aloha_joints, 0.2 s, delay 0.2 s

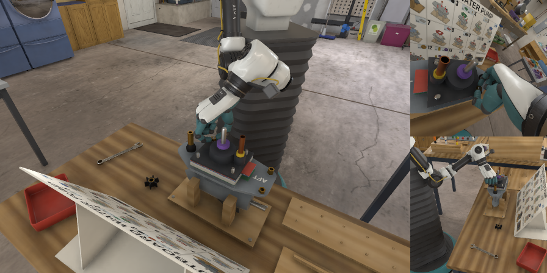R joints 17 1 94 -37 -102 71, 444 -341 193, 0 0 -100, 13 -99 0, 3, tips 18 33 106, 18 59 107, 7 43 74, -10 40 66, -21 39 59. Torso joints 450. Base. Camera 890 -466 562, -77 18 -61, 22 98 1
[0.291, 0.018, 1.644, -0.643, -1.779, 1.243, 0.03, 0.018, 0.033, 0.106, 0.018, 0.059, 0.107, 0.007, 0.043, 0.074, -0.010, 0.040, 0.066, -0.021, 0.039, 0.059, 0.450, 0.000, 0.000, 0.000]

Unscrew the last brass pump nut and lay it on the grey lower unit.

[0.122, 0.155, 1.895, -0.292, -1.538, 0.730, 0.00, 0.019, 0.042, 0.102, 0.020, 0.049, 0.103, 0.007, 0.043, 0.070, -0.010, 0.040, 0.062, -0.020, 0.039, 0.056, 0.450, 0.000, 0.000, 0.000]
